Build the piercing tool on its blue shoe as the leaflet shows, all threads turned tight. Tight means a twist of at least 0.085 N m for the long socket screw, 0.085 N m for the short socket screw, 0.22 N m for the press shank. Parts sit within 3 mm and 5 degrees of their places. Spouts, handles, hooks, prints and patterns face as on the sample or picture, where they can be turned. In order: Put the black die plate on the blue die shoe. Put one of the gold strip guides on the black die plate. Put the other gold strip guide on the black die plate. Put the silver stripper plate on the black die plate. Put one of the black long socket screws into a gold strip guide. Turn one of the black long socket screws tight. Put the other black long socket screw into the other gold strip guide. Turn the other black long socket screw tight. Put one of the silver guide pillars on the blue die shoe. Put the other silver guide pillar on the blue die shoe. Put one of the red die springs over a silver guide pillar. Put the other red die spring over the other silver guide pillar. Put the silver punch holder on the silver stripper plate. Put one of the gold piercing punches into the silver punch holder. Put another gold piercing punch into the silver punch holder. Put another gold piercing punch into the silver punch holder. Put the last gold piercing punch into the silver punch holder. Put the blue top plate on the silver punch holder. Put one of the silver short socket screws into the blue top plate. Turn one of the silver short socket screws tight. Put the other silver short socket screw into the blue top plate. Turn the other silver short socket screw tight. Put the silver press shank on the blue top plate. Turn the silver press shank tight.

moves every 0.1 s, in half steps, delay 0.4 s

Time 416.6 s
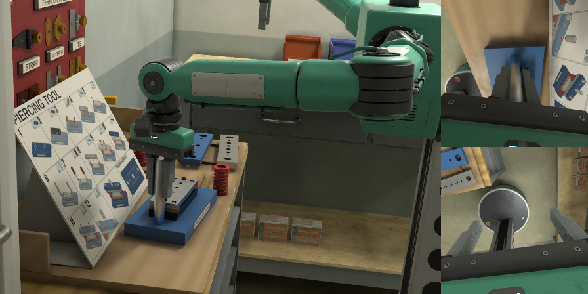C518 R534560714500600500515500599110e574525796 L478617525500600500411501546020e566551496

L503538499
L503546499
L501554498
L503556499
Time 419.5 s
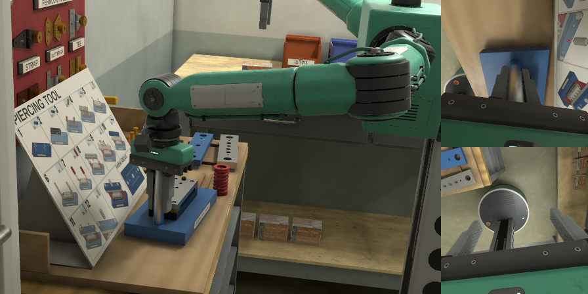C518 R534560715500600500515500599110e574526796 L478624526500600498411501546019e564553496

hold
hold
hold
hold
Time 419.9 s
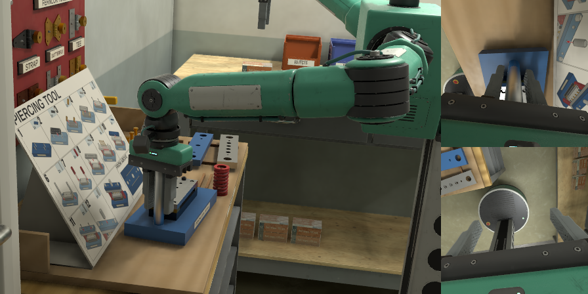C518 R534560714500600500515500599110e574525796 L478624525500600499411501546032e565553496

hold
hold
L503500499
hold
hold
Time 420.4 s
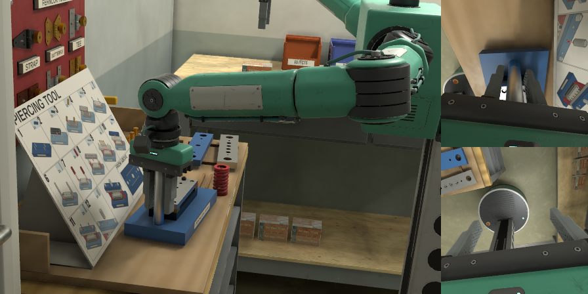C518 R534560714500600500515500599110e574525796 L478624525500600500411500546032e565553496

hold
L503486502
L503470502
L503448502
L502428501
L502412501
